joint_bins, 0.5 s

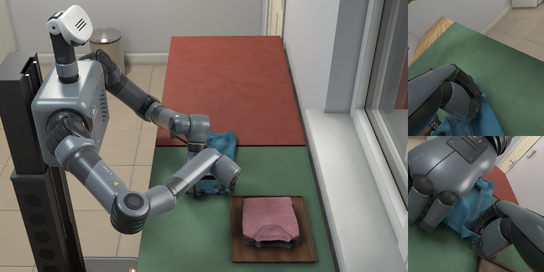R joints 50 56 -59 107 95 -50 -36, 525 -55 17, 0 9 -100, 10 99 9, 7, tips 18 38 121, 25 59 123, 6 64 123, -14 60 121. L joints 29 25 -45 118 58 -84 -27, 413 -48 17, 0 6 -100, 11 99 6, 0, tips 18 -43 119, 25 -58 122, 6 -62 122, -14 -62 121. Torso joints 648. Base. Camera 507 -1435 1224, -3 81 -58, 100 2 -1

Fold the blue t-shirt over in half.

128 128 128 127 128 128 127 0 129 139 124 127 120 126 128 123 127 128 126 128 129 127 128 127 128 128 128 0 129 124 127 127 132 127 128 132 128 128 131 128 128 128 128 128
